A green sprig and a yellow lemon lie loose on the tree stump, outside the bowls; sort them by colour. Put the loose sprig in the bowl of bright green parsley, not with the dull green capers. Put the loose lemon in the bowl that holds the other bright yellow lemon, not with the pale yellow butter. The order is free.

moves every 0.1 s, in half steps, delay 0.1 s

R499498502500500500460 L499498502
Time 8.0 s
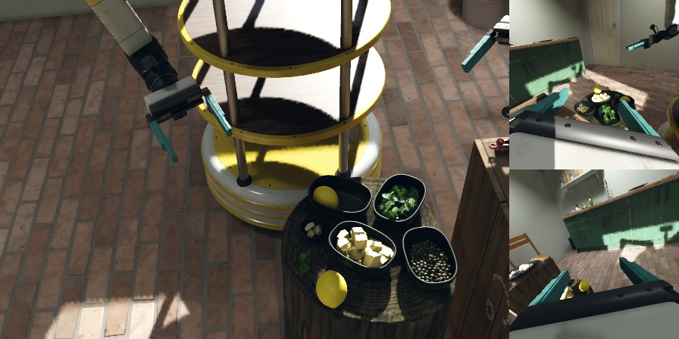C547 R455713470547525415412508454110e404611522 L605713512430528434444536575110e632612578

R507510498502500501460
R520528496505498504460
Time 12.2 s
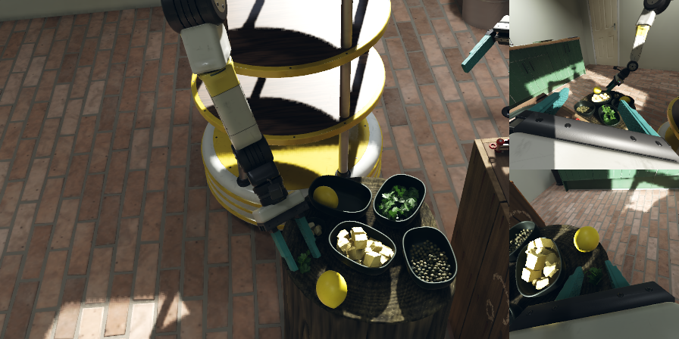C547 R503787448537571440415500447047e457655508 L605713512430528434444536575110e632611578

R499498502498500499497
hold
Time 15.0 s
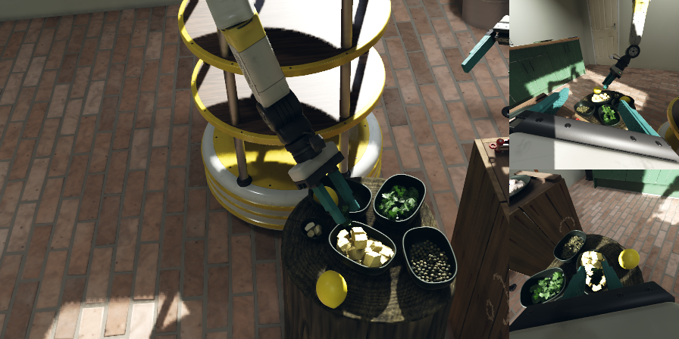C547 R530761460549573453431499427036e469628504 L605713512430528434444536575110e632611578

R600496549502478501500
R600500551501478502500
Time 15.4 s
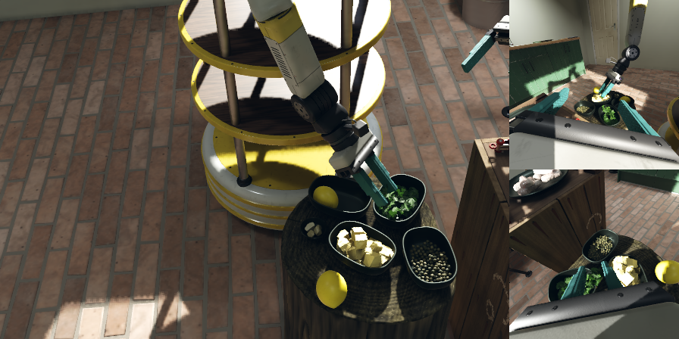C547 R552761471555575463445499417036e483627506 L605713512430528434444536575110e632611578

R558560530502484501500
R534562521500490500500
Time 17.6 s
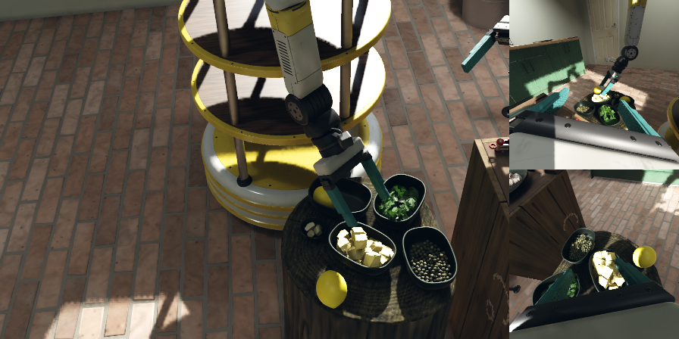C547 R537763460542578453424501435094e493624509 L605713512430528434444536575110e632611578

R418520433501534504500e528526511
R421518435501532504500e522530509
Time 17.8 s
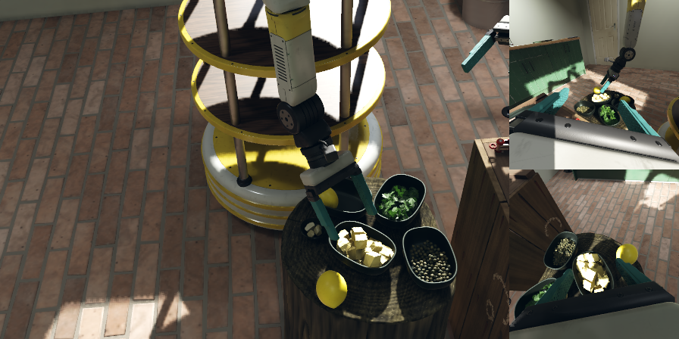C547 R527766453535579449416501445094e495626510 L605713512430528434444536575110e632611578

R428518441501528502500e509532505
R441514453501520502500e499530502
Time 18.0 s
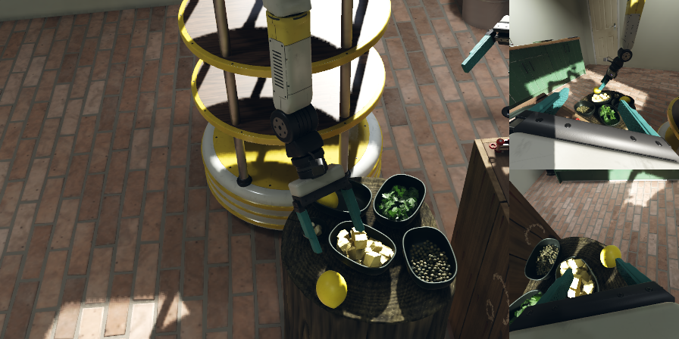C547 R519768446528579446411501455094e497629510 L605713512430528434444536575110e632611578

R457508468499512502500e499522502
R477502485500506500500e503514503
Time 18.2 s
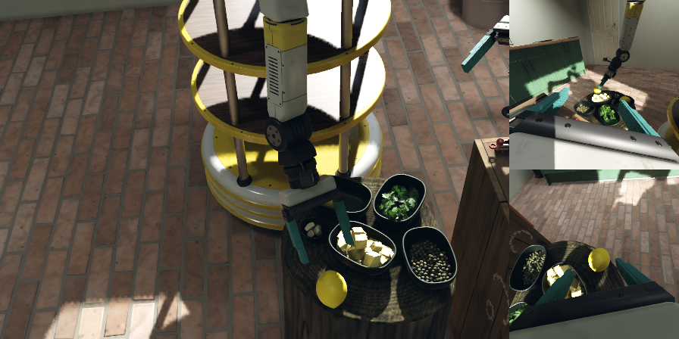C547 R513769441524580445408500461094e496632510 L605713512430528434444536575110e632611578

Re503508503
hold
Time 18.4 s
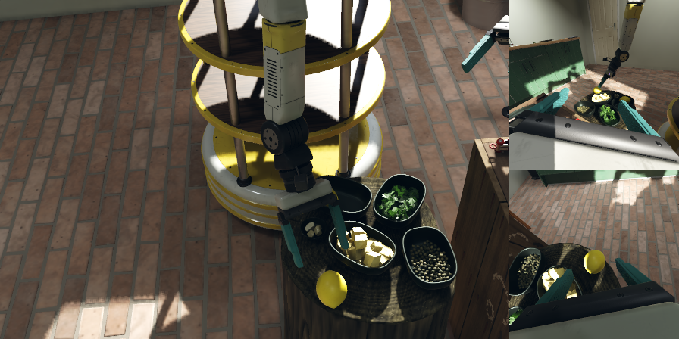C547 R512770439523580444407501462094e496633510 L605713512430528434444536575110e632611578

hold
R502512492
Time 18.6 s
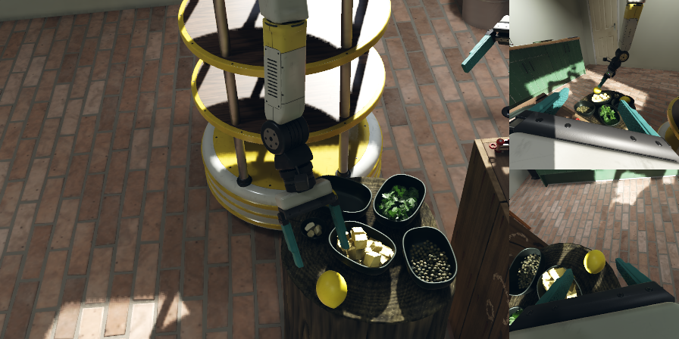C547 R512770439523580444407500462094e497633511 L605713512430528434444536575110e632611578

R507528483e508544509
R510542474e501566511
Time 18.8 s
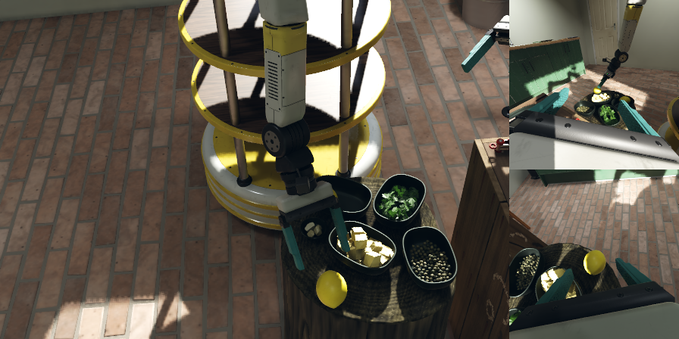C547 R512772438523580444407501463094e497635511 L605713512430528434444536575110e632611578

R514552467e483578509
R512550468e472578508
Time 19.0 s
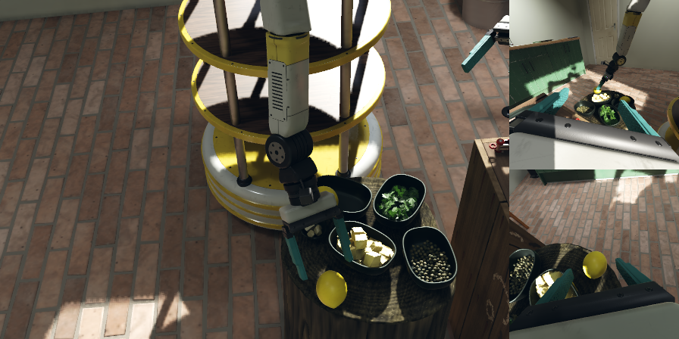C547 R514777435523580445407500462094e497642512 L605713512430528434444536575110e632611578

R512540474e474568509
R508528481e478556510
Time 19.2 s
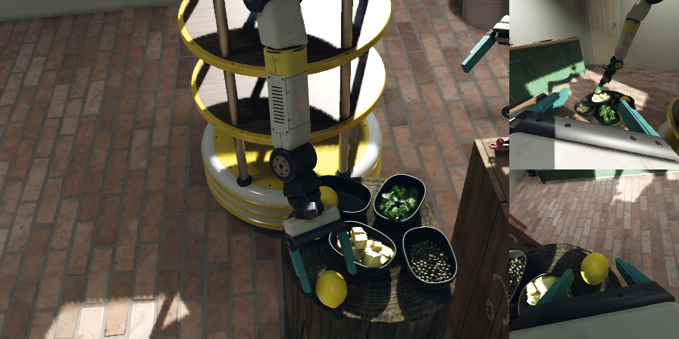C547 R515783431523580445407500463094e494650513 L605713512430528434444536575110e632611578

R504518487e484542510
R500508494e492524506
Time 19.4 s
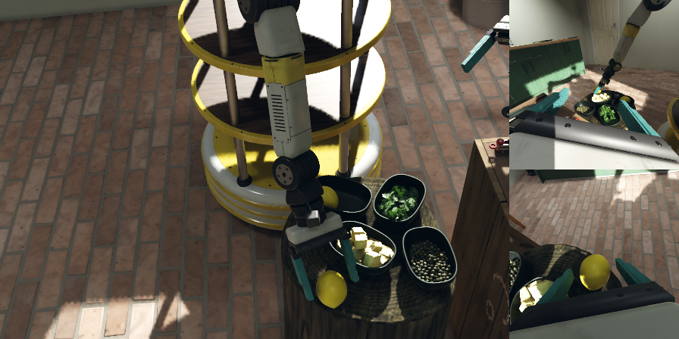C547 R516786429523580445407500463094e492656514 L605713512430528434444536575110e632611578

Re497510503
R499498502
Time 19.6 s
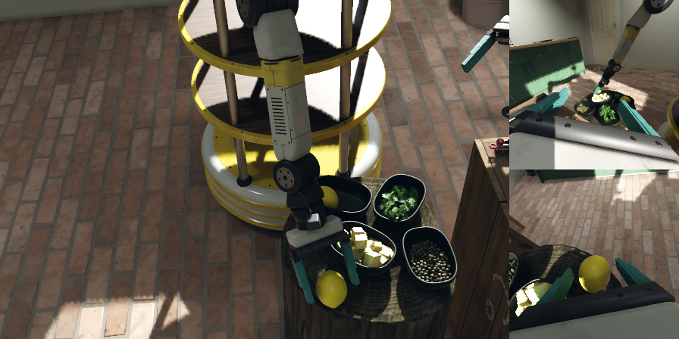C547 R516787428523580444407500463094e491659514 L605713512430528434444536575110e632611578

R499498502500500500461
R499498502
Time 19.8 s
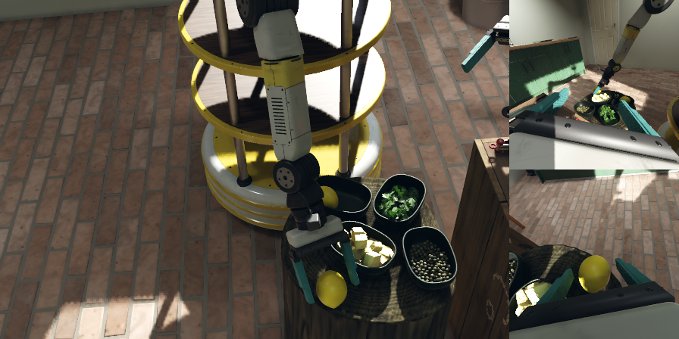C547 R516787428523580444407500462094e491659514 L605713512430528434444536575110e632611578

hold
hold
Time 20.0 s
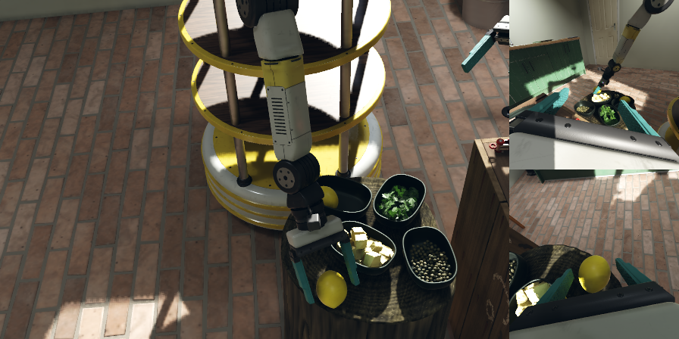C547 R516787428523580444407500463086e491659514 L605713512430528434444536575110e632611578

hold
hold
